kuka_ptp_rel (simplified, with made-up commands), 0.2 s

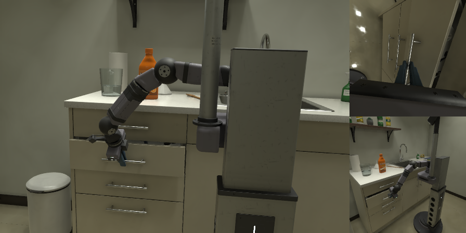R joints -85 75 65 -55 53 36, 284 508 33, 65 -2 -76, 76 0 65, 12. Torso joints 718. Camera -925 155 492, 98 10 -19, 11 -99 4

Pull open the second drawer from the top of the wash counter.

PTP_REL {A1 -3.07, A2 -1.62, A3 0.40, A4 7.77, A5 0.44, A6 -3.25}
GRIP(0.4)
